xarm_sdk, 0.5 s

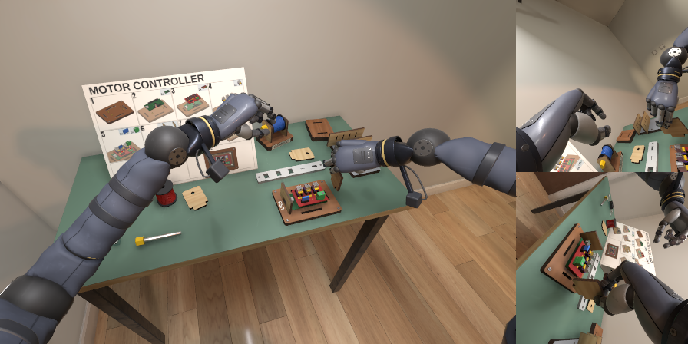R 537 -331 95, 64 -7 -77, 15 99 4, 1, tips 15 38 124, 24 53 126, 6 54 125, -10 43 56, -22 42 51. L 563 -146 242, 35 -68 -65, -29 57 -76, 5, tips 15 -32 124, 15 -62 126, 6 -44 74, -10 -40 66, -21 -39 60. Base. Head -14 46. Camera 129 -19 558, 68 -16 -71, -23 -97 0
right.set_servo_cartesian([537.4, -331.3, 95.4, 177.4, 39.8, 169.9])
right.set_gripper_position(7)
right.move_thumb(14.7, 37.6, 124.1)
right.move_index(24.0, 53.0, 126.0)
right.move_middle(6.0, 53.8, 125.1)
right.move_ring(-10.0, 42.8, 55.9)
right.move_little(-21.9, 42.2, 50.7)
left.set_servo_cartesian([563.0, -146.2, 241.8, -130.2, -0.1, -153.0])
left.set_gripper_position(46)
left.move_thumb(14.7, -32.5, 124.5)
left.move_index(15.4, -61.5, 125.7)
left.move_middle(6.4, -43.7, 74.0)
left.move_ring(-9.8, -40.3, 66.3)
left.move_little(-21.2, -39.4, 60.0)
base.move(0.0, 0.0, 0.0)
head.move(-13.5, 45.6)

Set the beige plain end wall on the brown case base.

right.set_servo_cartesian([525.1, -307.6, 71.6, 177.3, 39.9, 182.2])
right.set_gripper_position(0)
right.move_thumb(16.9, 55.0, 117.7)
right.move_index(21.3, 42.6, 121.9)
right.move_middle(5.3, 47.2, 121.3)
right.move_ring(-10.1, 43.0, 55.8)
right.move_little(-21.1, 41.4, 51.3)
left.set_servo_cartesian([563.1, -146.1, 241.8, -130.2, -0.1, -152.9])
left.set_gripper_position(49)
left.move_thumb(14.6, -32.4, 124.5)
left.move_index(15.3, -61.3, 125.6)
left.move_middle(6.3, -42.9, 73.9)
left.move_ring(-9.8, -40.4, 66.5)
left.move_little(-21.0, -39.5, 60.1)
